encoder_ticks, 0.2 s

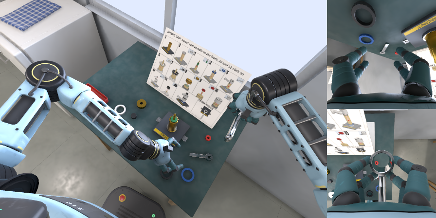R joints 112 46 -103 91 -90 82 -34, 576 -242 251, 30 -6 -95, -21 -98 0, 40, tips 18 -27 130, 19 29 130, -19 15 129, -19 -13 129. L joints 88 22 -107 123 -133 51 148, 373 -94 100, 31 -52 -79, 86 51 0, 61, tips 19 39 131, 19 -39 131, -19 -39 131, -19 38 131. Torso joints 721. Base. Camera 193 -96 757, 46 17 -87, 43 -90 5
3323,2575,872,3083,1028,2985,1663,40,18,-27,130,19,29,130,-19,15,129,-19,-13,129,3053,2303,832,3445,531,2633,3728,61,19,39,131,19,-39,131,-19,-39,131,-19,38,131,721,0,0,2048

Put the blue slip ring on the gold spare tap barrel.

3324,2574,873,3081,1031,2988,1661,26,19,-1,120,20,-12,109,-17,-12,115,-18,10,117,3018,2160,837,3324,528,2592,3697,61,19,38,131,19,-39,131,-19,-39,131,-19,38,131,719,0,0,2048
